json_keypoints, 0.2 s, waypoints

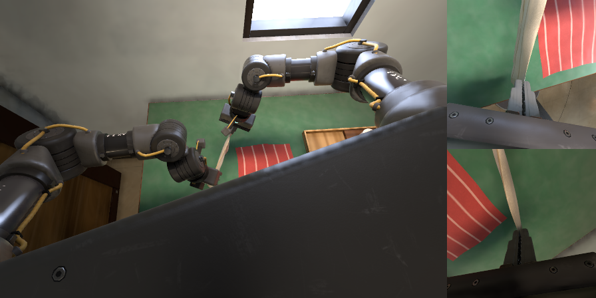R 461 -180 168, 11 14 -98, 62 77 18, 2. L 306 -46 169, 1 -26 -97, -64 -74 19, 2. Base. Head -20 66. Camera 108 -20 862, 38 -14 -91, -34 -94 0
{"right": {"points": [447.3, -197.1, 286.1, 454.2, -188.7, 166.1, 467.8, -171.8, 170.1]}, "left": {"points": [304.9, -14.8, 285.1, 299.1, -53.7, 171.2, 313.3, -37.4, 167.0]}, "base": [0.0, 0.0, 0.000], "head": [-0.348, 1.152]}

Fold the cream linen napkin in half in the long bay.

{"right": {"points": [446.4, -197.6, 286.4, 452.8, -189.9, 166.2, 467.8, -171.3, 170.6]}, "left": {"points": [304.0, -15.1, 285.3, 297.2, -55.1, 171.7, 313.4, -36.5, 166.9]}, "base": [0.4, 0.0, -0.119], "head": [-0.347, 1.151]}
